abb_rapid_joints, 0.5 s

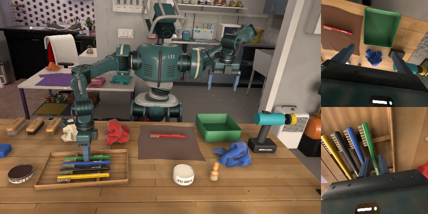R joints 86 33 -92 54 88 -80 -76, 624 -296 33, 8 0 -100, -99 -11 -8, 24. L joints -22 132 37 108 129 -86 38, 393 282 265, 0 0 -100, 0 100 0, 110. Torso joints 395. Base. Camera 1350 -55 604, -90 5 -43, 3 100 6
T_ROB_R: MoveAbsJ [85.7,33.1,-91.7,53.8,87.5,-80.2,-75.5], vmax, fine, tool0;
T_ROB_R: g_MoveTo 23.9;
T_ROB_L: MoveAbsJ [-21.9,131.6,36.9,107.7,128.6,-85.7,37.5], vmax, fine, tool0;
T_ROB_L: g_MoveTo 110.0;
Set_torso [394.7];
Set_base [0.0,0.0,0.0];

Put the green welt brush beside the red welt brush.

T_ROB_R: g_MoveTo 6.9;
Set_base [0.0,-0.2,0.0];
